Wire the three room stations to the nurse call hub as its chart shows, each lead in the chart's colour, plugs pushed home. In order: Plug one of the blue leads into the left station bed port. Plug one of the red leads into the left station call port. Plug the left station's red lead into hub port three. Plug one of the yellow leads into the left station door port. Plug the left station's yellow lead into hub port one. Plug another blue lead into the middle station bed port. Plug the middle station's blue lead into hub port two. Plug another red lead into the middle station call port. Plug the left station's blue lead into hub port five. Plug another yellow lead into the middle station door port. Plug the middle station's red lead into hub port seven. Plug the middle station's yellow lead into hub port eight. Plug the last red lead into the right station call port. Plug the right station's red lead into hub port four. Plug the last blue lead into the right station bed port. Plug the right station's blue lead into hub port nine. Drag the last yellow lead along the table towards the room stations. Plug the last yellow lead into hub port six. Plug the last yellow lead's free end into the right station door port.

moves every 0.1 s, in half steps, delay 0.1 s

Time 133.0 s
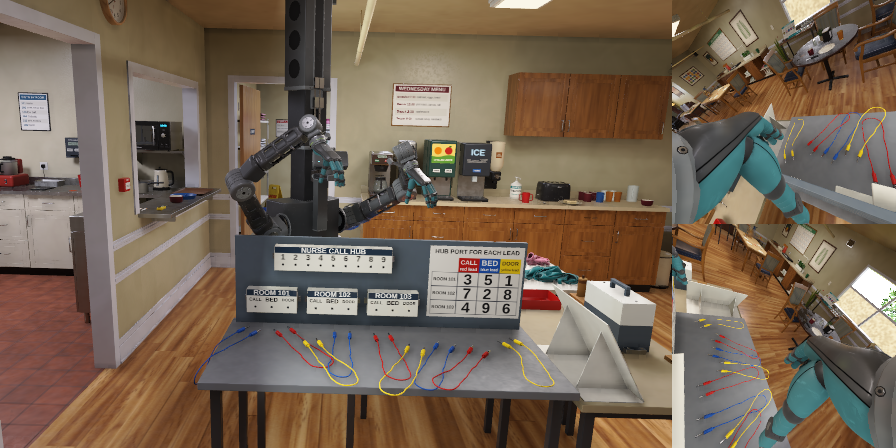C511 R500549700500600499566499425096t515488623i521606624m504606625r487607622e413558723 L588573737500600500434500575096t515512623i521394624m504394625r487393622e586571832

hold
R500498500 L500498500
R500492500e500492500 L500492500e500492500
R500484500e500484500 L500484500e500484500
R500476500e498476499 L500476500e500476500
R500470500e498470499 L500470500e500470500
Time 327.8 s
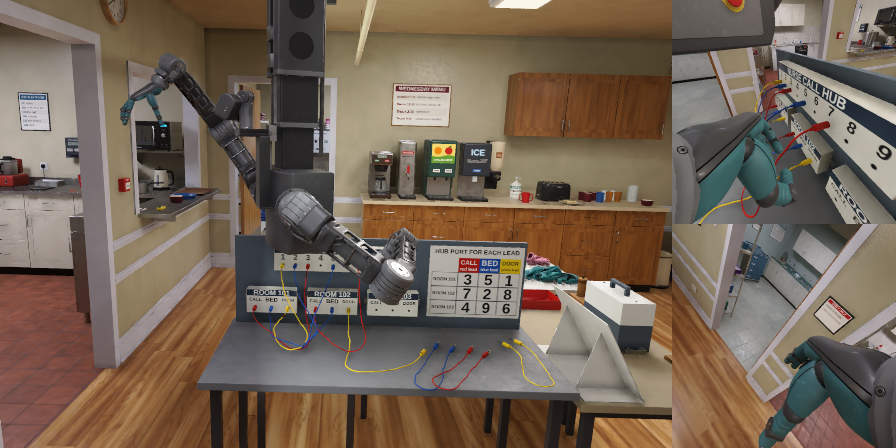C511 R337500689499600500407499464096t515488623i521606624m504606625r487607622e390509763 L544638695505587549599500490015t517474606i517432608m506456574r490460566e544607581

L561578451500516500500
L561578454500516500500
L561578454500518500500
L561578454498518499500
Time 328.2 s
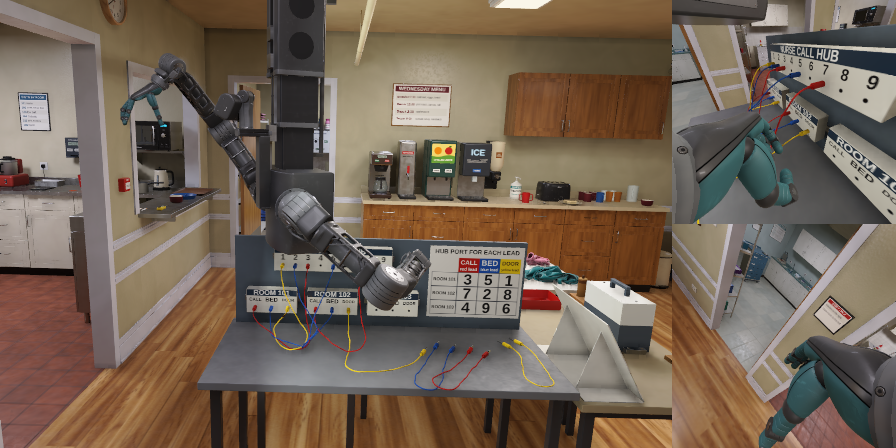C511 R337500689499600500407499464096t515488623i521606624m504606625r487607622e390509763 L557654685510587549598501478015t517474606i517432608m506456574r490460566e539608573

L561576454498516499500
L559578453500518500500
L558578455500518500500e481520498
L554578454500516500500
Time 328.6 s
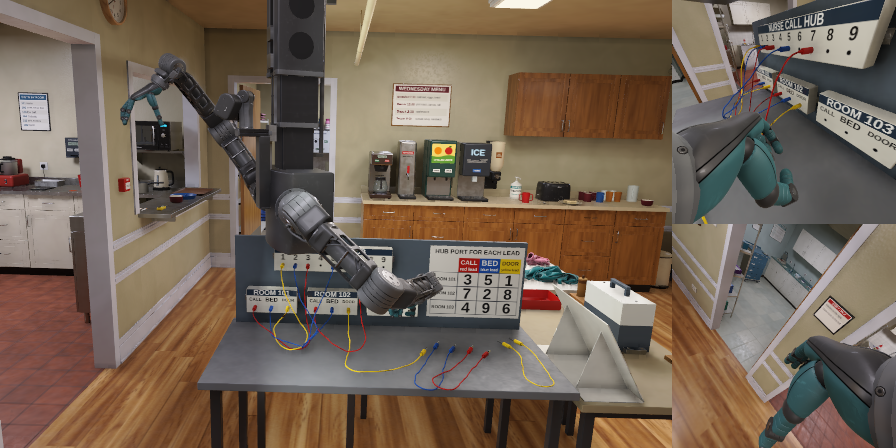C511 R337500689499600500407499464096t515488623i521606624m504606625r487607622e390509763 L569670675516587547594501466015t517474606i517432608m506456574r490460566e536609570

L550578458500512500500
L548578457498512499500
L540574461498512499500
L526550475
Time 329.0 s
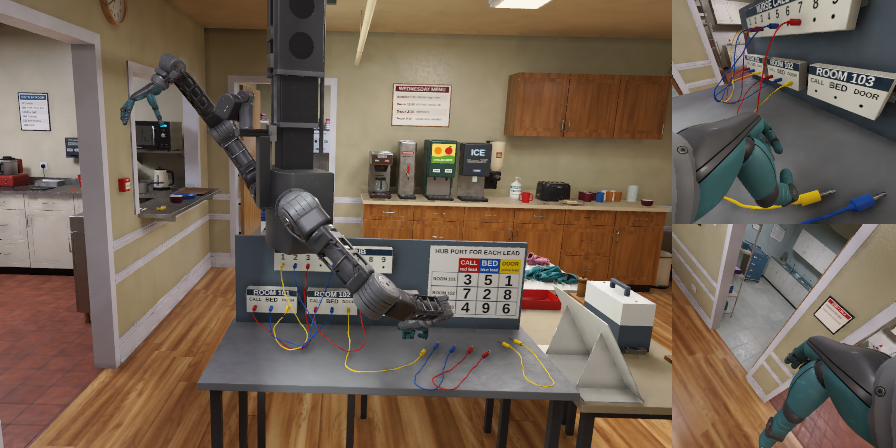C511 R337500689499600500407499464096t515488623i521606624m504606625r487607622e390509763 L580686666521587545590501457015t517474606i517432608m506456574r490460566e534614573

L512522489500504500500
hold
hold
hold
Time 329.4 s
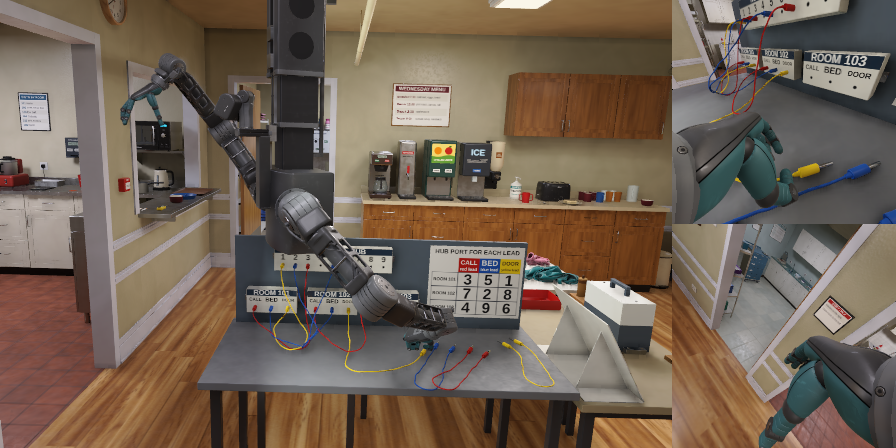C511 R337500689499600500407499464096t515488623i521606624m504606625r487607622e390509763 L584693663522587544589501454015t517474606i517432608m506456574r490460566e533616575

hold
hold
L509514518
L516528534498500499500
L518534544
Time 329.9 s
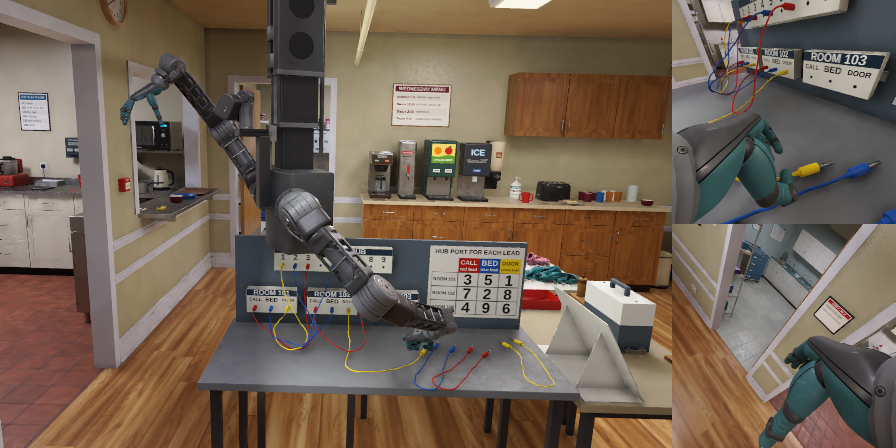C511 R337500689499600500407499464096t515488623i521606624m504606625r487607622e390509763 L584694663522587544589501454015t517474606i517432608m506456574r490460566e534616576

L515532533
L509528518
L505524509
L503522505
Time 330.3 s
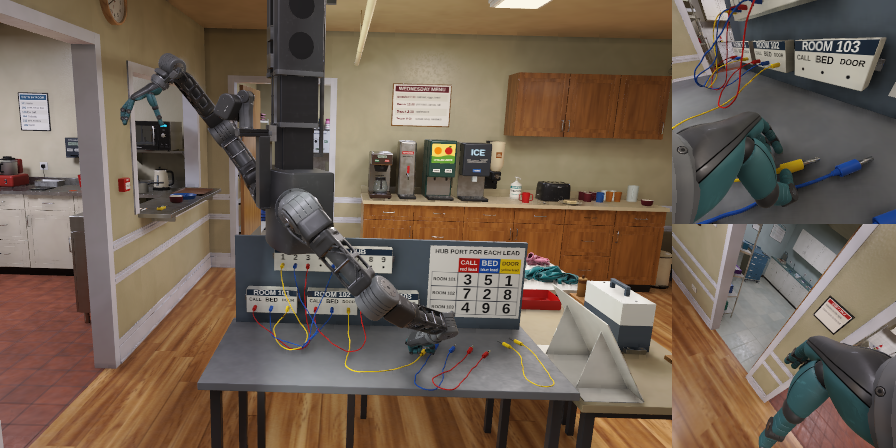C511 R337500689499600500407499464096t515488623i521606624m504606625r487607622e390509763 L587700670523587544589500454015t517474606i517432608m506456574r490460566e536620586

L502520501
L500512503
L500506500
hold
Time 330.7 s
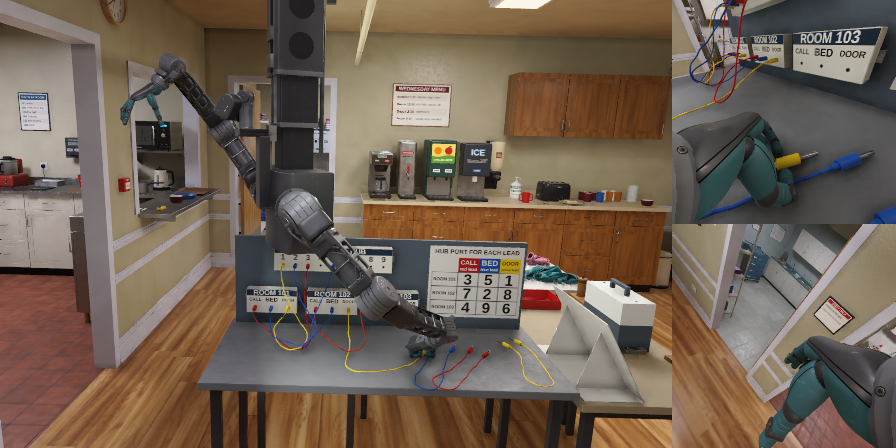C511 R337500689499600500407499464096t515488623i521606624m504606625r487607622e390509763 L588704671523587544589500454015t517474606i517432608m506456574r490460566e536621589

hold
hold
L500500500t500499500i500502499
Lt500495499i501505498m500500498r500500498
Lt501488496i502512495m500500497r500500497
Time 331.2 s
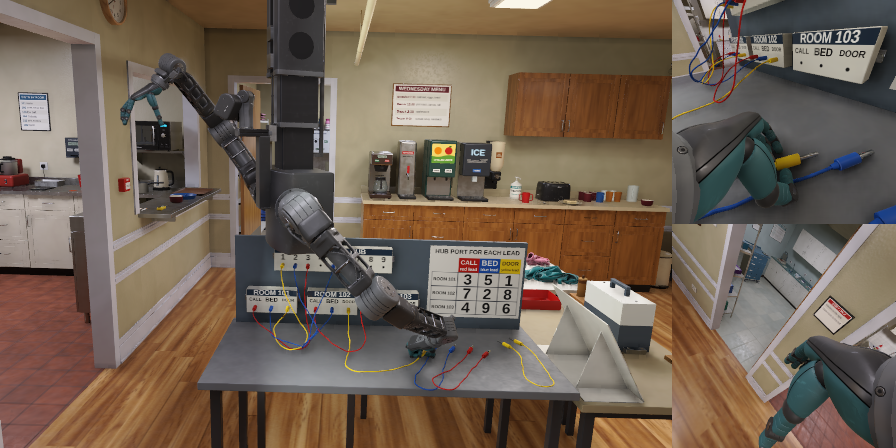C511 R337500689499600500407499464096t515488623i521606624m504606625r487607622e390509763 L588704671523587544589500454014t518473606i517433607m506456574r490460566e536621589

Lt501481492i503517491m500500497r500500497
Lt500500501i500502502m500500502r500500502
Lt500502501i500501501r500500502
Lt501493497i502510497m500500499r500499500
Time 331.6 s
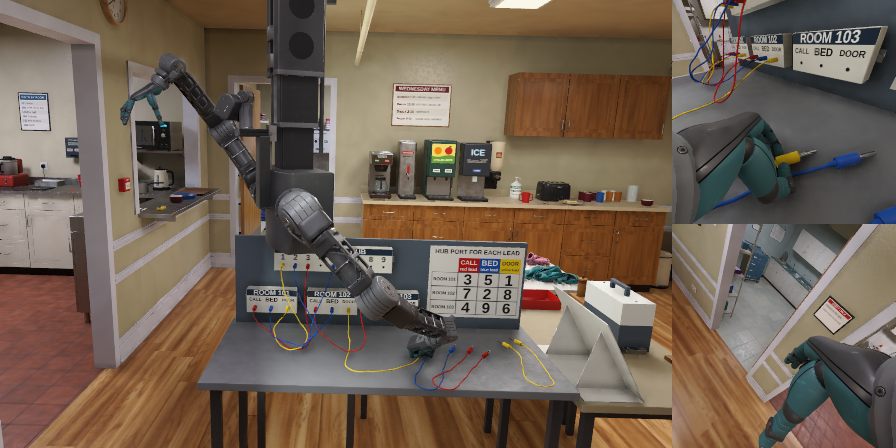C511 R337500689499600500407499464096t515488623i521606624m504606625r487607622e390509763 L588704671523587544589500454003t518466604i518440606m506456572r490460564e536621589

Lt502482491i504518490r500500497
L500500500m500500497r500500497
Lt501481491i503518490m500500497r500500497
Lt501480488i504520488m500500497r500500497
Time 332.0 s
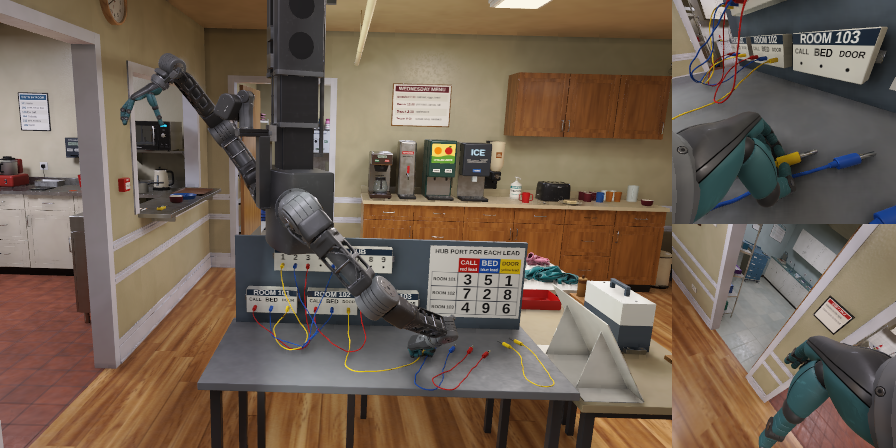C511 R337500689499600500407499464096t515488623i521606624m504606625r487607622e390509763 L588704671523587544589500454002t519466605i518441607m507456570r490460562e536621589

Lt502480488m500500497
Lt502479487i504521486m500500497r500499497
Lm500500497
L500500500
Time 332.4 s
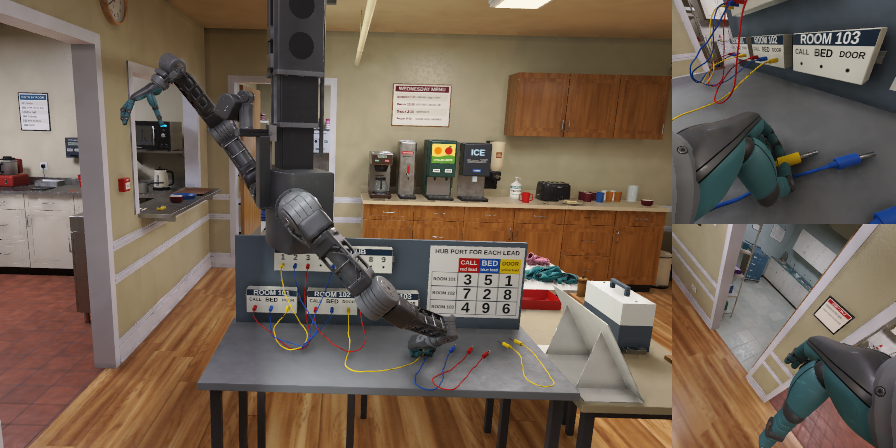C511 R337500689499600500407499464096t515488623i521606624m504606625r487607622e390509763 L588703671523587544589500454002t519466606i519442608m507456566r490459559e536621589

L497484497m500500497r500499498
L497464495
L495440491
L489426494500498500500
